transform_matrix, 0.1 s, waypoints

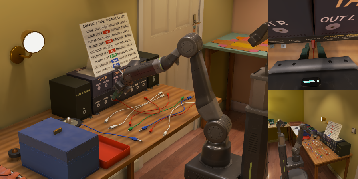R 659 63 866, 55 2 -83, 3 -100 0, 24. Base. Camera -776 1728 1738, 58 -74 -35, -79 -62 -1
matrix: 0.834 0.030 0.551 0.659 0.026 -1.000 0.015 0.063 0.551 0.002 -0.834 0.866; gripper: 0.024
base: 0.000 0.000 0.000

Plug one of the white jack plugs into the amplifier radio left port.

matrix: 0.801 0.302 0.516 0.640 0.255 -0.953 0.162 0.085 0.541 0.002 -0.841 0.882
